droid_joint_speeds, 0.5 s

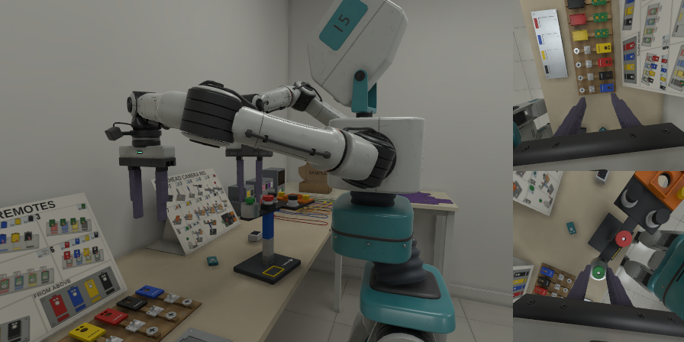R joints 127 -4 -106 86 -50 77 154, 365 89 249, 0 1 -100, -96 -26 0, 37. L joints 111 46 -101 78 -77 97 123, 530 310 237, 0 0 -100, 100 3 0, 60. Torso joints 355. Base. Camera 12 863 429, 39 -91 -12, -92 -39 0

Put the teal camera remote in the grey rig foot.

[0.03, 0.11, 0.03, -0.12, 0.03, 0.17, -0.17, 0.71, -0.16, -0.17, 0.05, 0.08, 0.01, -0.17, -0.08, 0.42, 0.000, 0.000, 0.000, 0.000]
